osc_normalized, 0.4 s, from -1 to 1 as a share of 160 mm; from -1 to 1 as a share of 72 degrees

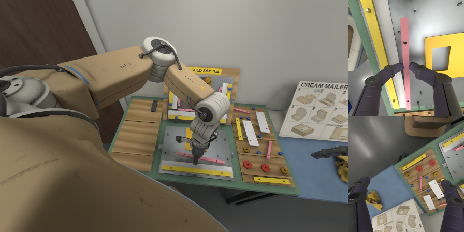R 417 -224 294, 0 0 -100, 0 100 0, 126, tips 0 -74 146, 0 74 147. L 305 122 56, 0 0 -100, 88 48 0, 6, tips 0 12 145, 0 -10 146. Base. Head 40 52. Camera 76 47 630, 47 40 -79, 64 -77 0

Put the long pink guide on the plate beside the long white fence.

[0.000, 0.000, 0.000, 0.000, 0.000, 0.000, -1.00, 0.000, 0.000, 0.000, 0.000, 0.000, 0.000, 0.010, -0.087, -0.067, -0.001, 0.000, 0.048, 1.00, 0.000, 0.000, 0.000, 0.000, 0.000, 0.000, 0.000, 0.000, 0.000, 0.000, 0.000]
